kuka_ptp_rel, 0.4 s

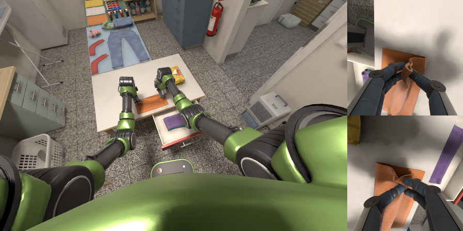R joints -17 39 55 14 -68 165, 669 -3 872, -23 -1 -97, -82 -54 20, 0, tips 0 -9 144, 12 4 146, -12 4 145. L joints -3 26 77 -9 -77 -159, 640 194 869, -21 -8 -97, 93 29 -23, 0, tips 0 9 145, 12 -7 147, -12 -7 147. Torso joints 648. Base. Head -9 63. Camera 98 -9 1634, 45 -7 -89, -15 -99 0

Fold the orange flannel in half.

R: PTP_REL {A1 0.02, A2 0.76, A3 -1.05, A4 -0.08, A5 -2.56, A6 0.77}
L: PTP_REL {A1 0.17, A2 1.25, A3 -2.15, A4 0.58, A5 -1.78, A6 -0.29}
